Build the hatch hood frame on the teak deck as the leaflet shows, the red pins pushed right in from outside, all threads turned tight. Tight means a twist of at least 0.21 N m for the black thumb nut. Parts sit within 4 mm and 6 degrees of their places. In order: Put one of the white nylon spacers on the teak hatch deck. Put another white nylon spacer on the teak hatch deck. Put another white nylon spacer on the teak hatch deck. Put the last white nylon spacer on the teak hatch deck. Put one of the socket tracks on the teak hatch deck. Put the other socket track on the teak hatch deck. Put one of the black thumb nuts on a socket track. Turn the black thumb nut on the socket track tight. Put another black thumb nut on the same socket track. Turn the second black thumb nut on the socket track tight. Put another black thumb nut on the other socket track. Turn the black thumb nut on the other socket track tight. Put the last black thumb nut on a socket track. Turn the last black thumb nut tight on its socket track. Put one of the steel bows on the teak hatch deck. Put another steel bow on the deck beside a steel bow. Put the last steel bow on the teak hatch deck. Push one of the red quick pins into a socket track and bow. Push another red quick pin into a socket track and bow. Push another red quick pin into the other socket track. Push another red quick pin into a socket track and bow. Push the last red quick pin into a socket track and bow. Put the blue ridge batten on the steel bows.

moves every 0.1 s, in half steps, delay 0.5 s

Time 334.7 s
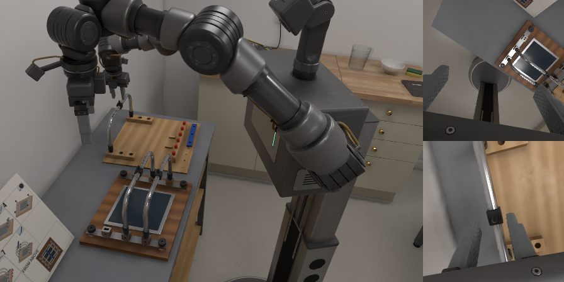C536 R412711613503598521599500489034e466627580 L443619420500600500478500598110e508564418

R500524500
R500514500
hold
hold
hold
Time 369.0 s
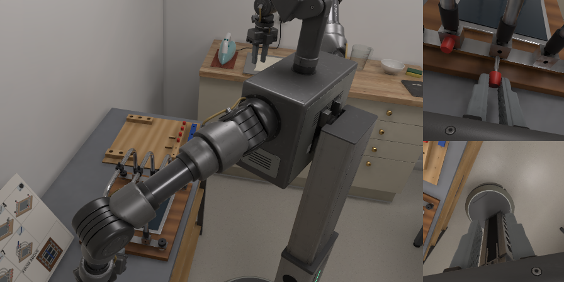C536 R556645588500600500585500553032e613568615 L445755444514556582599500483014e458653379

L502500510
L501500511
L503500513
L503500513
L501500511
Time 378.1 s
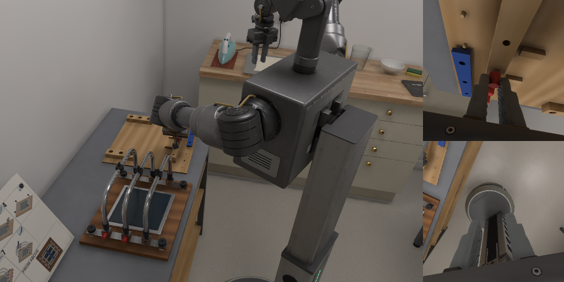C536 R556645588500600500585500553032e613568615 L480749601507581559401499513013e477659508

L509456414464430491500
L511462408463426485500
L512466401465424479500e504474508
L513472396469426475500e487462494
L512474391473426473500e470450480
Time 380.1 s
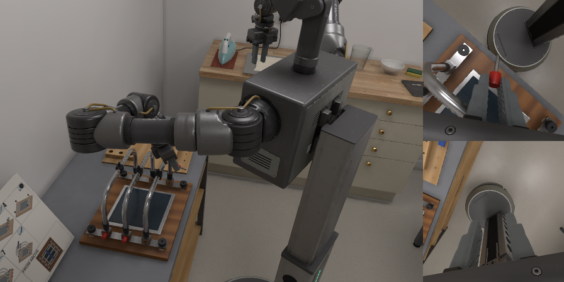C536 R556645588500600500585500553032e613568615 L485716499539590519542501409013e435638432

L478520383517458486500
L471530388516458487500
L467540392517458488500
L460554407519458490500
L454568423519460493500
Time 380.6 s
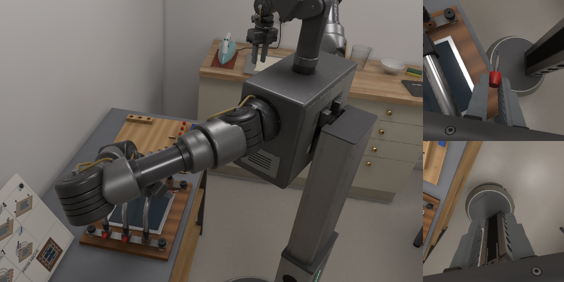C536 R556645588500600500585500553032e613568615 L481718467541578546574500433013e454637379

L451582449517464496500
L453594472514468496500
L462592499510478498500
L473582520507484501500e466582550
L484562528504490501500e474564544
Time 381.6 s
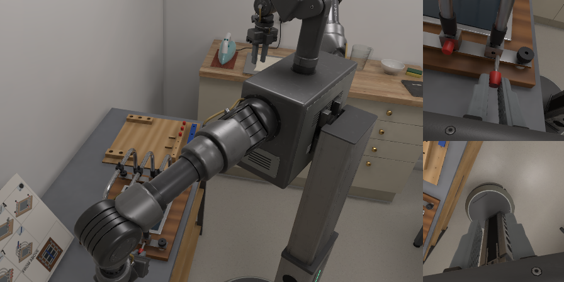C536 R556645588500600500585500553032e613568615 L463751439514558581599500483013e464645370

hold
hold
hold
L500498503
hold
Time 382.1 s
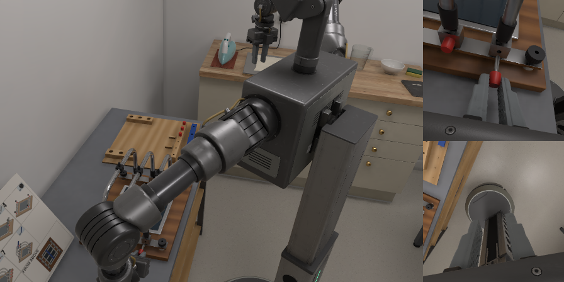C536 R556645588500600500585500553032e613568615 L463755441513557581599500484013e462650374

L500500500
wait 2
L500500503
L502502507
L504502511
L504500511
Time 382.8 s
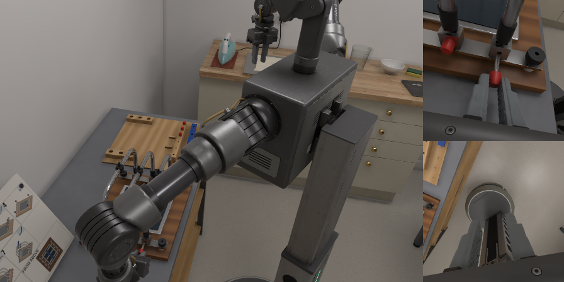C536 R556645588500600500585500553032e613568615 L463755442513557581599500484013e462650374

L502500510
L501500511
L503500513
L501500511
L501500511
L501500511
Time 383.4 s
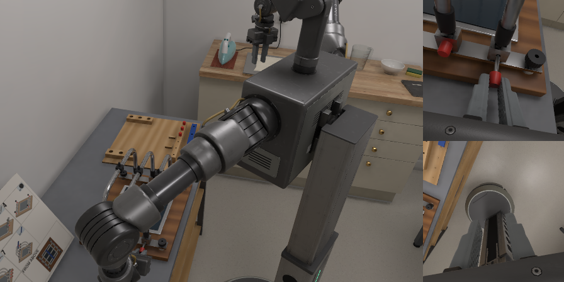C536 R556645588500600500585500553032e613568615 L463755444513557581599500484013e462651374

L502498510
L502498510
L501500511
L503500513
L503500513
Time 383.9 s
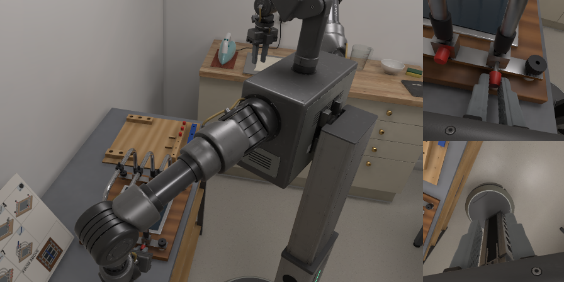C536 R556645588500600500585500553032e613568615 L464755446513557581599500484013e461652375

L501500511
L502500510
L502500510
hold
L500500500
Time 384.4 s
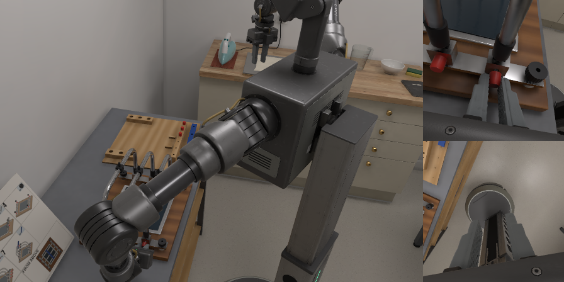C536 R556645588500600500585500553032e613568615 L464755450513557581599500484013e461653376

hold
hold
hold
hold
hold
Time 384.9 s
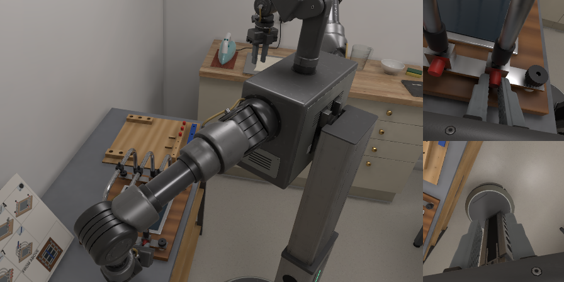C536 R556645587500600500585500553032e613568615 L464755450513558581599500484013e461653376

L502500501
hold
hold
hold
L500500503500500500511
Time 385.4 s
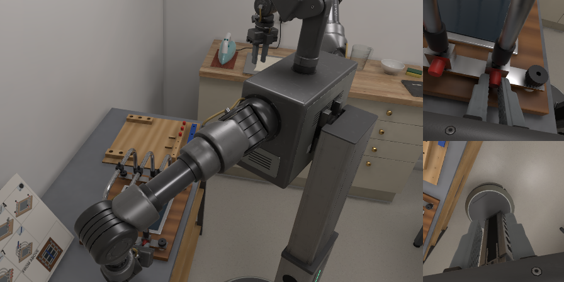C536 R556645588500600500585500553032e613568615 L464755450513557581599500484013e460653376

hold
hold
hold
L500500497
L498498483
L496492471
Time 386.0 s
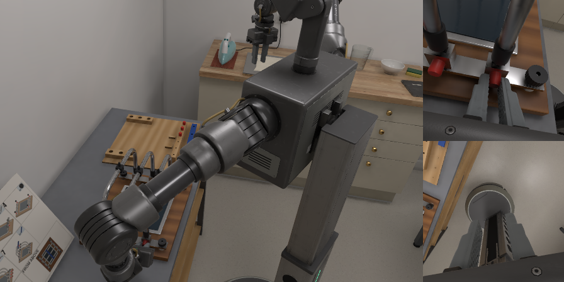C536 R556645588500600500585500553032e613568615 L464755451513557581599500484023e460653376

L492474475497502500500
L489454488492506501500
L485432503485512503500
L480416512478518505500
L475402521471522507500
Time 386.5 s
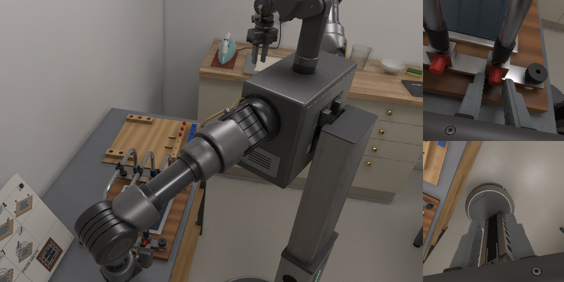C536 R556645588500600500585500553032e613568615 L464755449513558581599500484024e461652376

L474394525467526509500
L474390528465530510500
L473392530466530513500
L475392531466528516500
L479390532465528518500
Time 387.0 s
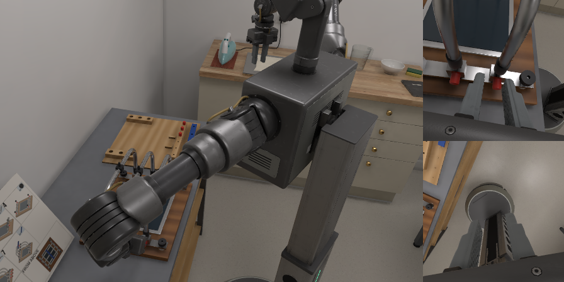C536 R556645588500600500585500553032e613568615 L460738448518568571597500474024e463638369

L485388534466528519500e433468577
L491386536469528519500e430446590
L501386537473526520500e441422594
L509384539475524521500e454392597
L520386535478520518500e476368589
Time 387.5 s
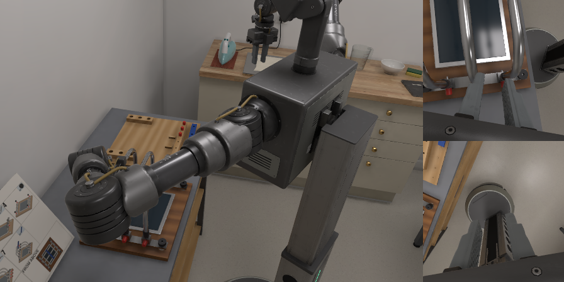C536 R556645588500600500585500553032e613568615 L453709455523588541587501451024e461630370

L531384531480518515500e499354582
L543386530484516513500e524348569
L549396525488512511500e547354557
L549410520491510508500e558372540
L546426517493506505500e552404528
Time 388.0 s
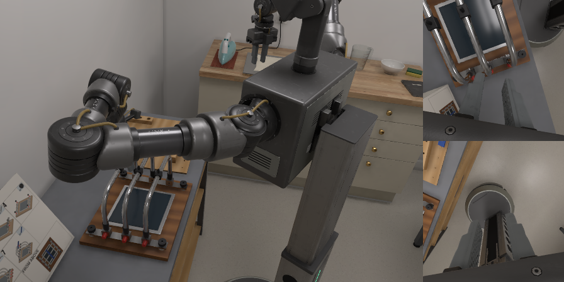C536 R556645588500600500585500553032e613568615 L454676465510599512572501431024e445606397

L535446514496504502500
L522464508
L510482503500502500500
hold
hold
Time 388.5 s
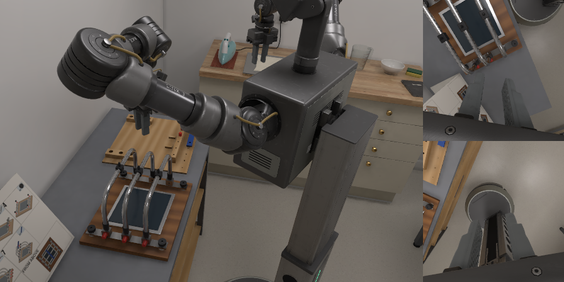C536 R557645588500600500585500553032e613568615 L466650471500600501564500424024e456571409

hold
hold
hold
B500500504
B500500517
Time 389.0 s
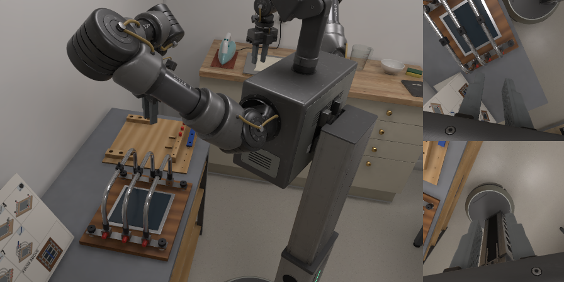C536 R556645588500600500585500553032e613568615 L469645472500600500563500423024e459567411

B500500535
B500500551
R495498493 L498502493 B500500560
B500500564
B500500563
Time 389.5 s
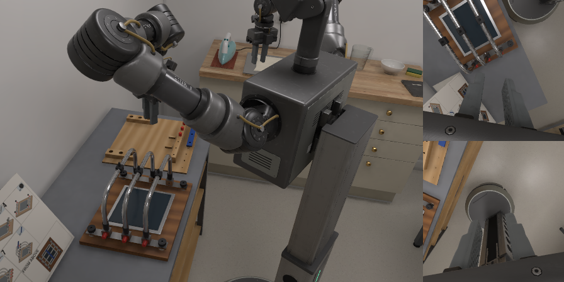C536 R555645588500600500584500554032e612568615 L469645472500600500564500423024e459567410

R502500501 B500500557
B500500545
L502498504 B500500528
hold
R503500505 L499498504
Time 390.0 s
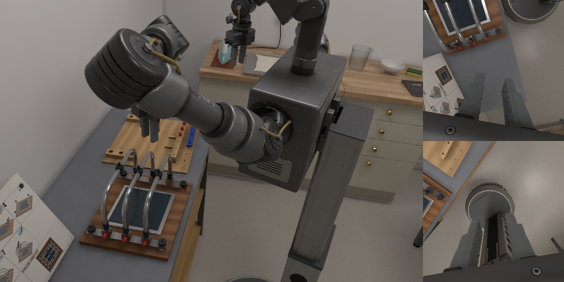C536 R533645579500600500572500570032e586568618 L472646448500600500578500438024e474567388

hold
L500500503
hold
hold
hold
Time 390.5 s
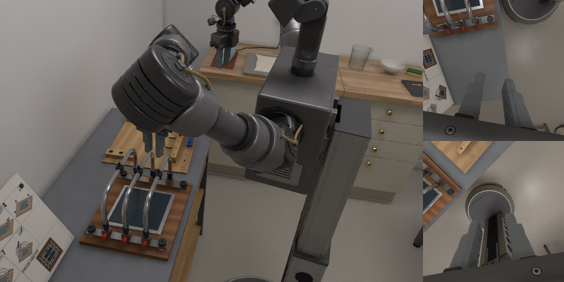C536 R521645573500600500563500578032e566568617 L477645435500600500585500447024e487567374

hold
hold
R499502502500500500492
R487512494e486494491
R471526489502502501500e471488481
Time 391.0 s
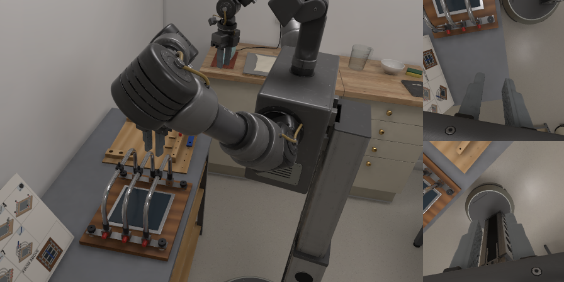C536 R522645573500600500563500578032e566568617 L477645436500600500585500447024e487567374

R452544486e447496479
R437560485503504503500
R428578490503506505500
R424592497504508508500
R432600514506512508500
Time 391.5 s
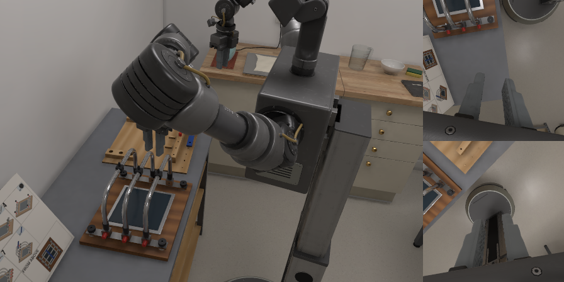C536 R520647573500600500563500577024e565568617 L477645436500600500585500447024e487567374

R440606528508514509500
R454608543508514512500
R463608555510516513500
R472606565513518513500
R478606570515520513500
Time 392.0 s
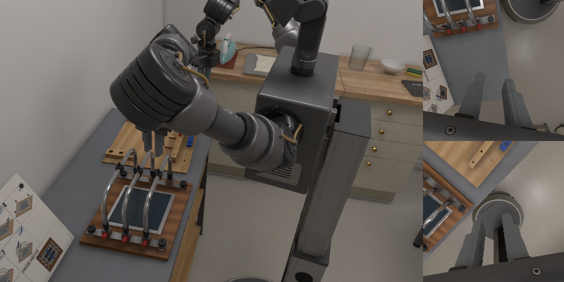C536 R502667571497600504567500574024e545573612 L476646436500600500585500447024e487567374

R481604573517522514500
R481602573518524515500e488602521
R481602573521526515500
R480606572523528513500
R476604566525530513500
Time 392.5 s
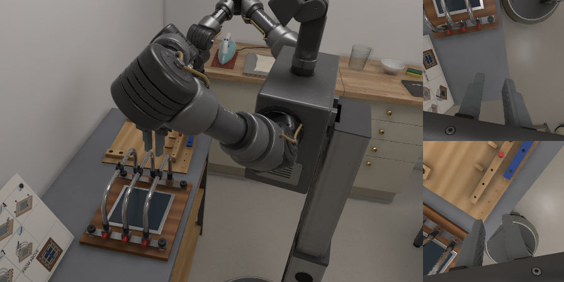C536 R492695584489598514578500563024e531593615 L477645436500600500585500447024e487567374

R474602559528532513500e460604467
R475590546525528510500e463600459
R481576536522524508500
R487558525516518506500
R491538514510510503500
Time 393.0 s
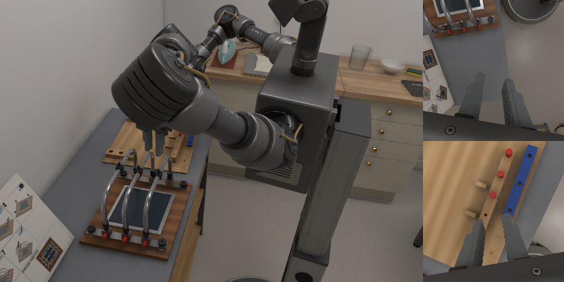C536 R486723603484592535590500543024e526617617 L477645436500600500585500447024e487567374

R496518505
hold
hold
R500514500
R500530500e505528497
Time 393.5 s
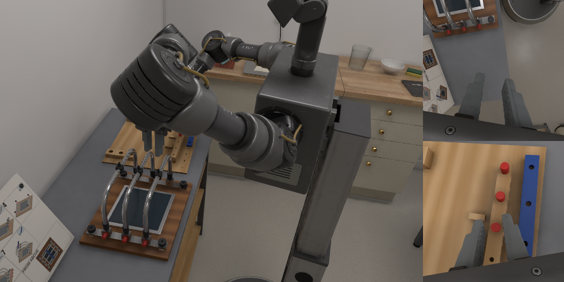C536 R481744613488583555597500522024e516640607 L476645436500600500585500447024e487567374

R500534500e511540499
R502530501
R502518501
hold
hold
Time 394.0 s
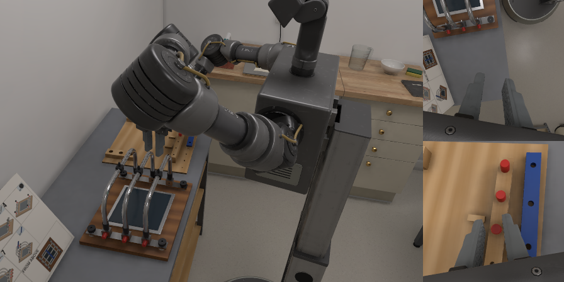C536 R481747613487582556598500522024e515643605 L477645436500600500585500447024e487567374

hold
R500500500500502500476
hold
R500500500500500500500
hold
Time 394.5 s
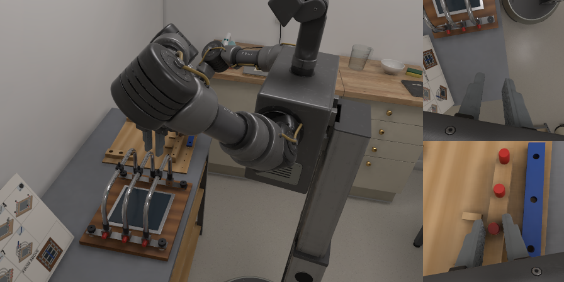C536 R481752613488582556598500522024e517649605 L477645436500600500585500447024e487567374

hold
hold
R500488500
R502470501
R500454500497500500500
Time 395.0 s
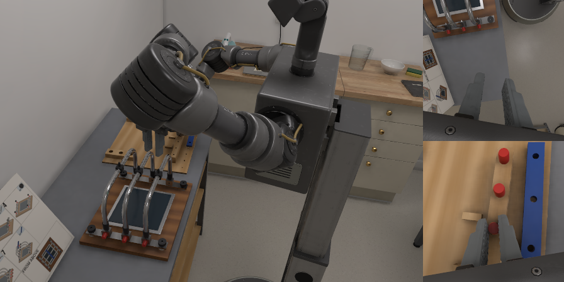C536 R481752613488582556598500521014e517649605 L477645436500600500585500447024e487567374

R498442493494502501500
R491450480486502501500
R481472463475506502500
R471494447462508502500
R464508434451508506500
R459516424444508508500e525504523
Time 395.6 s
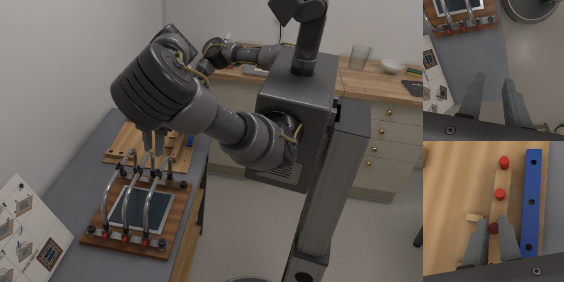C536 R481747613487582555598501521014e517645607 L476645436500600500585500447024e487567374

R457518420441506511500
R454518418441504511500
R455520419442502514500
R454518421443500515500
R454518421443500518500
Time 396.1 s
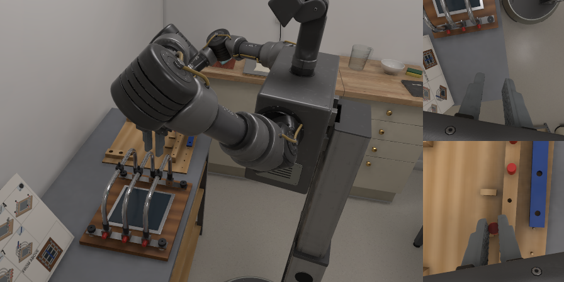C536 R475741602487594532599508515014e521640612 L476645436500600500585500447024e487567374

R454518421443498518500
R454518423445496519500
R455516426447494521500
R458518429448494522500
R461520434454492521500
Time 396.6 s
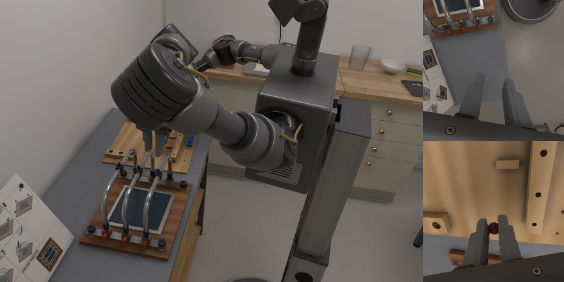C536 R463745581477596482597523503014e527647615 L477645436500600500585500447024e487567374

R468520442462492518500
R475522451472494515500
R484520463482498509500
R492516475491500505500
hold
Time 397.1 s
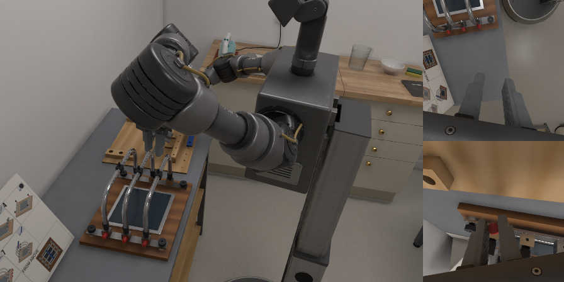C536 R449750559464567435591540490014e527668606 L477645436500600500585500447024e487567374

hold
hold
hold
R500500497
R499500492
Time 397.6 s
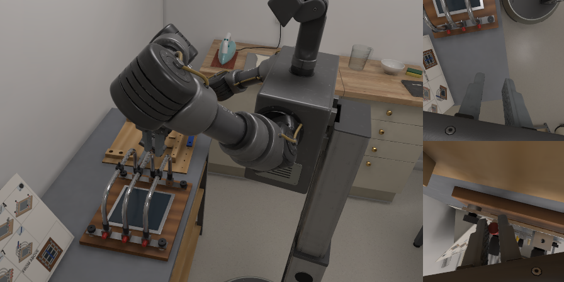C536 R444755549461549422587547485014e524678594 L476645436500600500585500447024e487567374

R499500489503500500500
R500500487
R500498490
R500500490
R499500489
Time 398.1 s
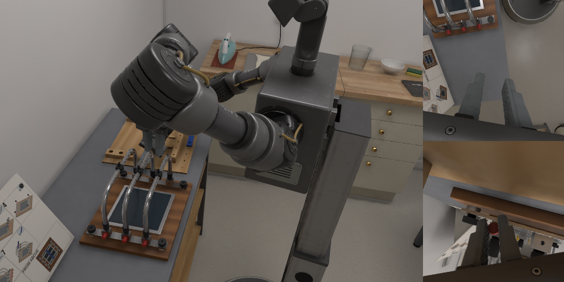C536 R444755549460549422587547485014e524678594 L476645436500600500585500447024e487567374

R497500487
R497500487
R499500489
R499500489
R498500490
